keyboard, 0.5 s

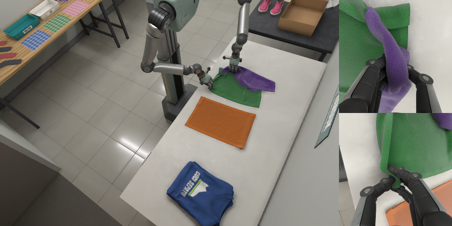R 134 1425 1125, 45 89 -1, 76 -39 -52, 0, tips 0 -9 143, 23 -6 144, 0 9 149, -23 -7 141. L 334 1420 1272, -1 100 1, 39 0 92, 4, tips 0 17 145, 23 -3 147, 0 -6 147, -23 5 144. Base. Camera 2266, -12 84 53, 99 14 0

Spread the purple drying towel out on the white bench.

R> x1 L> r33 w8 q10 x4 middle 0 1 0
